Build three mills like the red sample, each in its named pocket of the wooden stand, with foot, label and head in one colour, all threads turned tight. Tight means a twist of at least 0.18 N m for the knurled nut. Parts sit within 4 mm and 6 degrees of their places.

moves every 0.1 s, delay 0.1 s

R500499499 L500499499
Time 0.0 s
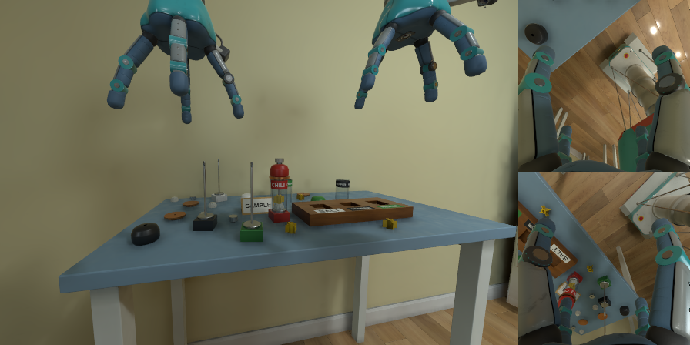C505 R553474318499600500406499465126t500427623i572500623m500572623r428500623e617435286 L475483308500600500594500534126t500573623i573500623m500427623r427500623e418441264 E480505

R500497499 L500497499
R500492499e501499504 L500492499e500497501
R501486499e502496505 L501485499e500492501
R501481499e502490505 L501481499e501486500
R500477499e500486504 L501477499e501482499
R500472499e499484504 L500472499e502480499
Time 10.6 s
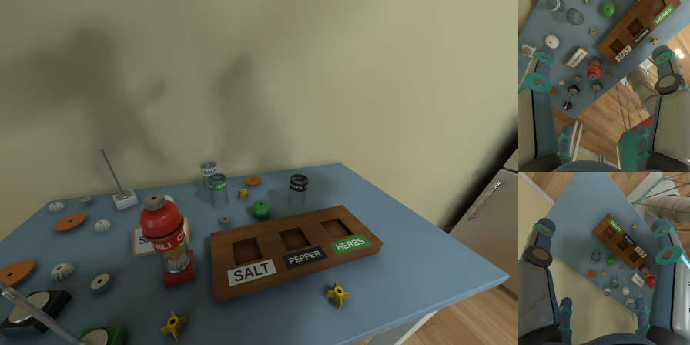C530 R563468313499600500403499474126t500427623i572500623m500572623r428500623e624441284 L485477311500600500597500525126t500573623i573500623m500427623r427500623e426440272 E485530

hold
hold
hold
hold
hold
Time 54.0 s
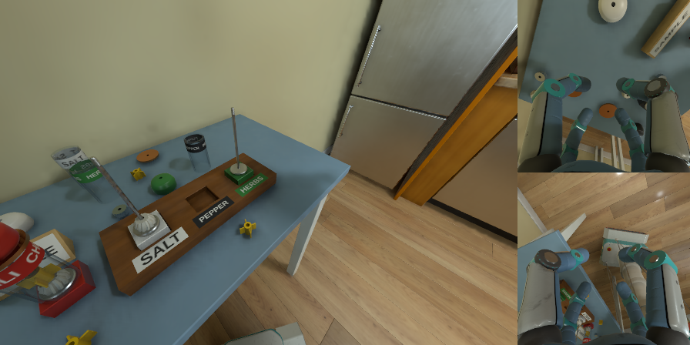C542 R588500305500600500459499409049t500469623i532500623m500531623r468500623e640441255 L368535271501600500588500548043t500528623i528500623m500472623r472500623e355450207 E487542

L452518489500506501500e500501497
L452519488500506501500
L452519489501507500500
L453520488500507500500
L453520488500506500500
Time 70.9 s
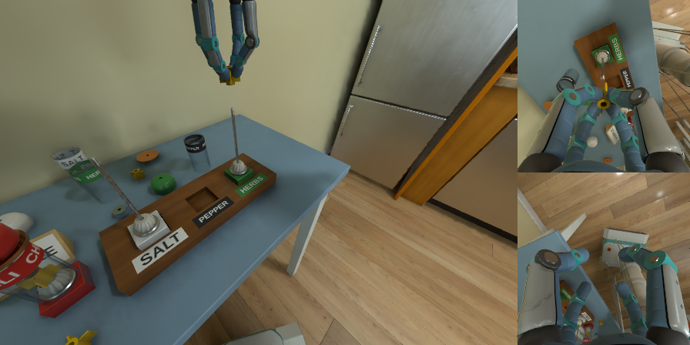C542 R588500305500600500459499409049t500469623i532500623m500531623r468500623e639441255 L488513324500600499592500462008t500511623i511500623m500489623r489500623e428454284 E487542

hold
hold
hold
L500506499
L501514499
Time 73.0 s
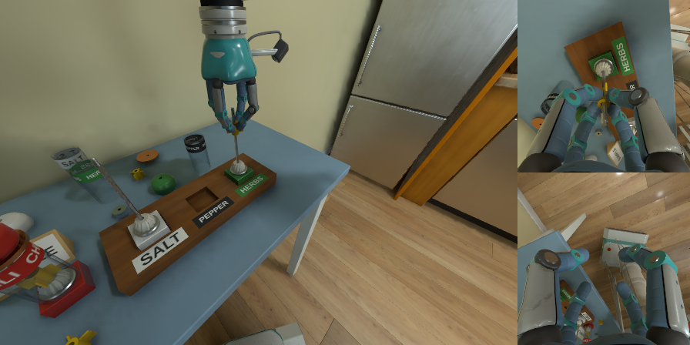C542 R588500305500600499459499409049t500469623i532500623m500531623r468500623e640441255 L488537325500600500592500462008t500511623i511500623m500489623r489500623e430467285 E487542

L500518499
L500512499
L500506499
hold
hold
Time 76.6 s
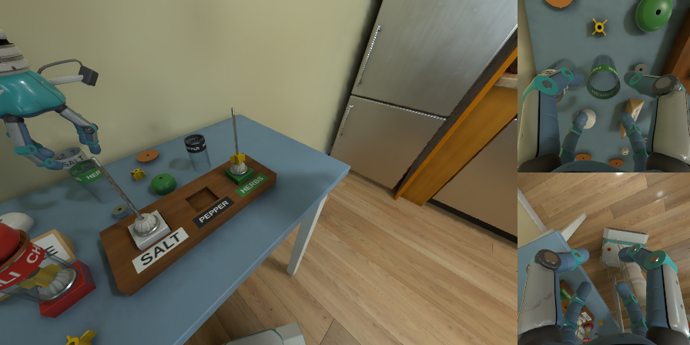C542 R588500305500600499459499409049t500469623i532500623m500531623r468500623e640441255 L413545317500600500599500513064t500539623i538500623m500462623r462500623e375466260 E487542

hold
hold
L501505499
L501511499
L501517499
L501519499
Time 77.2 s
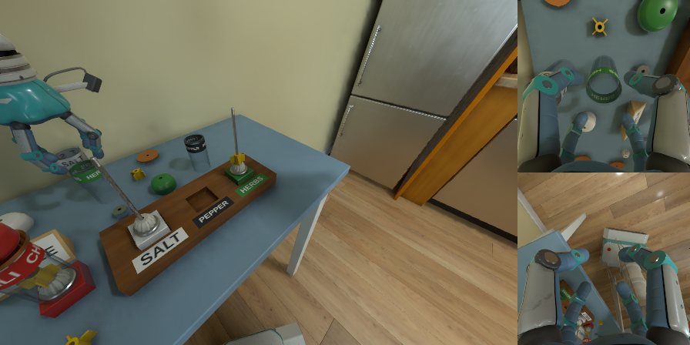C542 R588500305500600500459499409049t500469623i532500623m500531623r468500623e640441255 L413548317500600500599500513064t500539623i538500623m500462623r462500623e376467260 E487542

L500516499
L500509500
L500504499
hold
hold
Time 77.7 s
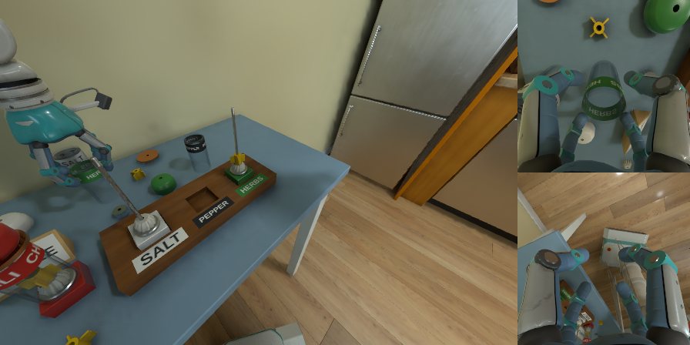C542 R588500305500600499459499409049t500469623i532500623m500531623r468500623e640441255 L413555317500600500599500513064t500539623i538500623m500462623r462500623e377472261 E487542

hold
Lt500492500i492500500m500508500r508500500
Lt500488500i488500500m500512500r512500500
Lt500488500i488500500m500512500r512500500
Lt500489500i489500500m500511500r511500500
Lt500497499i496500499m500505499r504500499
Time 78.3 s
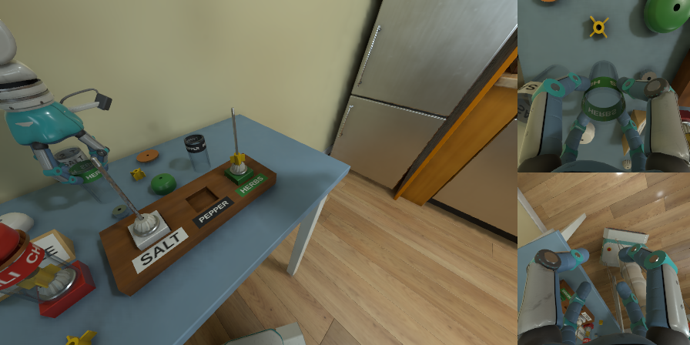C542 R588500305500600499459499409049t500469623i532500623m500531623r468500623e640441255 L413555317500600500599500513044t500528623i529500623m500471623r471500623e377472261 E487542

Lt500494497i490500496m500511496r510500496
Lt500490495i484500493m500517493r516500493
hold
Lm500515494r515500494
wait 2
L501497500
L501490500
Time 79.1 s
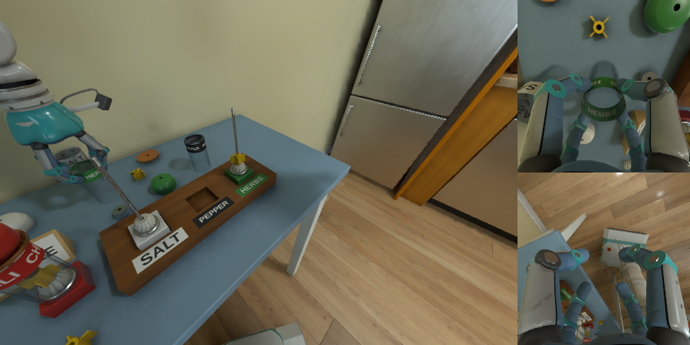C542 R588500305500600499459499409049t500469623i532500623m500531623r468500623e640441255 L413555317500600500599500513041t500527623i527500623m500472623r473500623e377472261 E487542

L503482500
L512473501e502484503
L524466502e507479508
L534461503e511481511
L539461504e516484514
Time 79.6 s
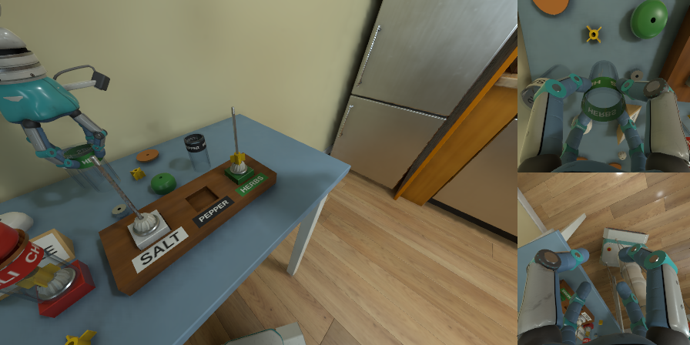C542 R587499305500600499459499409049t500469623i532500623m500531623r468500623e640441255 L417546317500600500599500513041t500527623i527500623m500472623r473500623e378465263 E487542

L542462505e520483516
L543464505e523484517
L544464504e525483516
L544463505500500499500
L544465504
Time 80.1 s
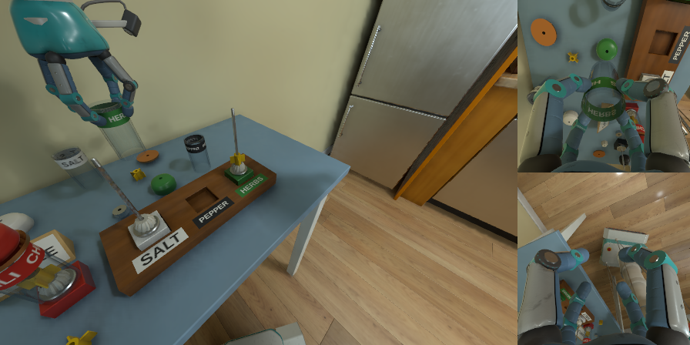C542 R587500305500600499459499409049t500469623i532500623m500531623r468500623e640441255 L438527320499600500599501513041t500527623i527500623m500472623r473500623e389456271 E487542

L544465505
L545466505
L546467505
L547469505
L547472504
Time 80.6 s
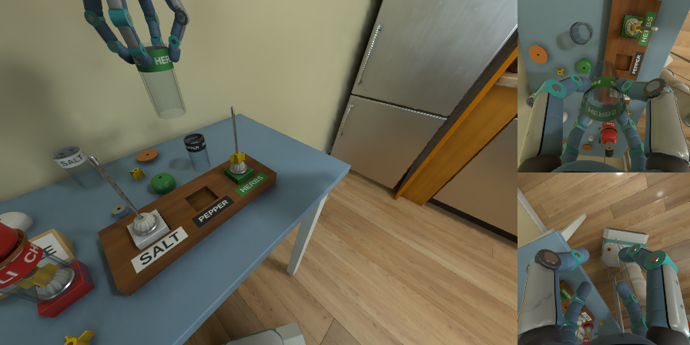C542 R588499305500600500459499409049t500469623i532500623m500531623r468500623e640441255 L465507322500600500599500513041t500527623i527500623m500472623r473500623e407448279 E487542

L546479504
L541488504
L528500503
L514508501
L504508500
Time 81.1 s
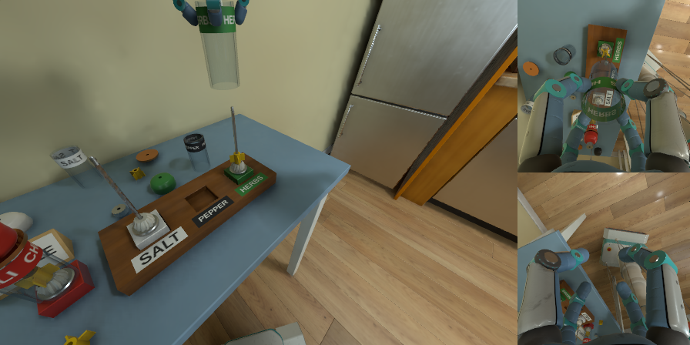C542 R588499305500600500459499409049t500469623i532500623m500531623r468500623e639441255 L487499324500600500599500513041t500527623i527500623m500472623r473500623e428445282 E487542

hold
hold
hold
L500508499
L500519499
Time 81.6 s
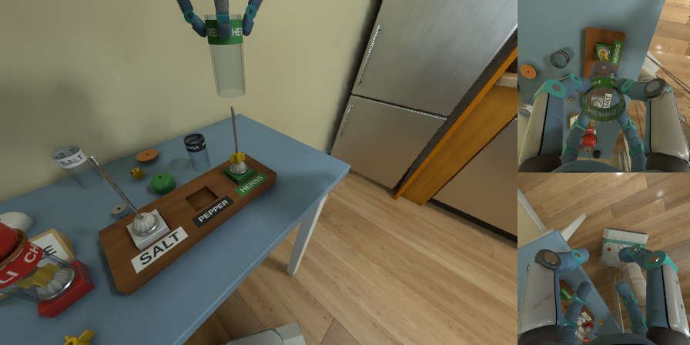C542 R588499305500600499459499409049t500469623i532500623m500531623r468500623e639441255 L488501325500600500599500513041t500527623i527500623m500472623r473500623e429446283 E487542

L500531500
L500539500
L500544499
L500545498
L500544499
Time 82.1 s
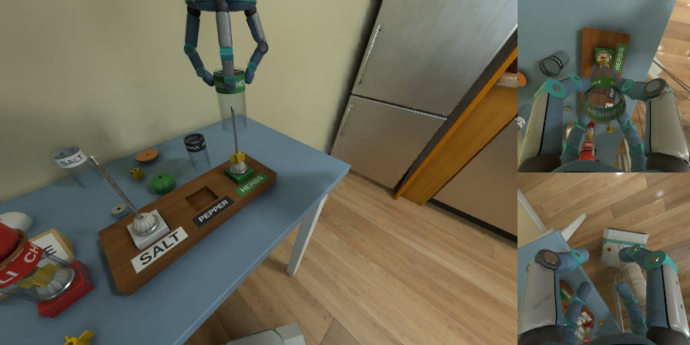C542 R587499305500600499459499409049t500469623i532500623m500531623r468500623e640441255 L488519325500600500599500513041t500527623i527500623m500472623r473500623e429455284 E487542

L500542500
L501535499
L500525499
L500516499
L500509499
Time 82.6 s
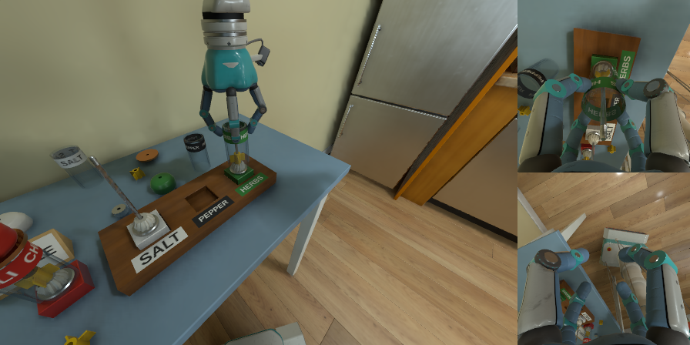C542 R588499305500600499459499409049t500469623i532500623m500531623r468500623e640441255 L488538325500600500599500513041t500527623i527500623m500472623r473500623e430467285 E487542

L500504499
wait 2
Lt500493497i489501496m500512495r511501496
Lt500498499i496500499m500504499r504500499
Lt500501500i501500500m500499500r499500500
Lt500502500i502500500m500498500r498500500
Lt500503500i503500500m500497500r497500500
L500498500t500504500i504500500m500496500r496500500
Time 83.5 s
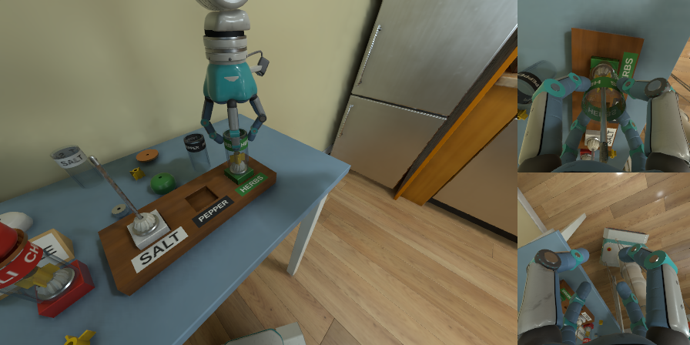C542 R588499305500600499459499409049t500469623i532500623m500531623r468500623e640441255 L488542325500600500599500513045t500529623i529500623m500471623r471500623e431469285 E487542

L500491500500499500500t500508500i509500500m500491500r491500500
L501482499500498500500
L500470499500496500500t500505500
L500460500500493500500
L498456499500492500500
